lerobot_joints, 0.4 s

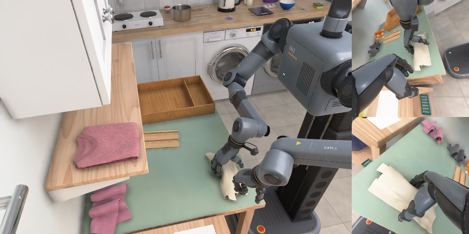R joints 38 15 -76 103 20 -92 87, 390 109 857, -31 0 -95, 95 1 -31, 84, tips 17 -3 124, 28 97 125, 6 98 124, -17 97 121. L joints 12 104 -34 135 96 -41 -27, 393 296 962, -10 19 -98, -43 88 21, 43, tips 17 -17 124, 26 -77 125, 6 -76 125, -13 -40 67. Torso joints 736. Base. Camera 681 720 1699, -9 -76 -64, -99 16 -5
{"right_j1.pos": 38.1, "right_j2.pos": 14.6, "right_j3.pos": -76.4, "right_j4.pos": 102.5, "right_j5.pos": 20.3, "right_j6.pos": -92.2, "right_j7.pos": 87.4, "right_grip.pos": 87, "right_thumb_x.pos": 17.1, "right_thumb_y.pos": -3.4, "right_thumb_z.pos": 123.9, "right_index_x.pos": 28.1, "right_index_y.pos": 96.7, "right_index_z.pos": 124.9, "right_middle_x.pos": 5.6, "right_middle_y.pos": 97.5, "right_middle_z.pos": 124.2, "right_ring_x.pos": -17.1, "right_ring_y.pos": 96.8, "right_ring_z.pos": 121.0, "left_j1.pos": 11.6, "left_j2.pos": 103.6, "left_j3.pos": -34.1, "left_j4.pos": 135.2, "left_j5.pos": 96.0, "left_j6.pos": -41.4, "left_j7.pos": -26.8, "left_grip.pos": 45, "left_thumb_x.pos": 16.7, "left_thumb_y.pos": -17.0, "left_thumb_z.pos": 123.7, "left_index_x.pos": 26.2, "left_index_y.pos": -76.5, "left_index_z.pos": 125.0, "left_middle_x.pos": 5.6, "left_middle_y.pos": -76.2, "left_middle_z.pos": 124.9, "left_ring_x.pos": -13.1, "left_ring_y.pos": -40.2, "left_ring_z.pos": 66.8, "t1.pos": 735.5, "forward.pos": 0.0, "left.pos": 0.0, "turn_left.pos": 0.0}

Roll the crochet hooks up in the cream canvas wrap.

{"right_j1.pos": 37.1, "right_j2.pos": 15.6, "right_j3.pos": -78.7, "right_j4.pos": 105.9, "right_j5.pos": 19.0, "right_j6.pos": -93.4, "right_j7.pos": 89.3, "right_grip.pos": 86, "right_thumb_x.pos": 17.2, "right_thumb_y.pos": -3.3, "right_thumb_z.pos": 123.9, "right_index_x.pos": 28.6, "right_index_y.pos": 95.9, "right_index_z.pos": 124.9, "right_middle_x.pos": 5.6, "right_middle_y.pos": 96.5, "right_middle_z.pos": 125.2, "right_ring_x.pos": -16.6, "right_ring_y.pos": 96.2, "right_ring_z.pos": 120.9, "left_j1.pos": 11.6, "left_j2.pos": 103.6, "left_j3.pos": -34.2, "left_j4.pos": 135.2, "left_j5.pos": 96.0, "left_j6.pos": -41.4, "left_j7.pos": -26.8, "left_grip.pos": 44, "left_thumb_x.pos": 16.8, "left_thumb_y.pos": -16.8, "left_thumb_z.pos": 123.7, "left_index_x.pos": 26.0, "left_index_y.pos": -77.0, "left_index_z.pos": 124.9, "left_middle_x.pos": 5.6, "left_middle_y.pos": -76.1, "left_middle_z.pos": 125.0, "left_ring_x.pos": -13.2, "left_ring_y.pos": -40.0, "left_ring_z.pos": 66.7, "t1.pos": 735.8, "forward.pos": 0.0, "left.pos": 0.0, "turn_left.pos": 0.0}
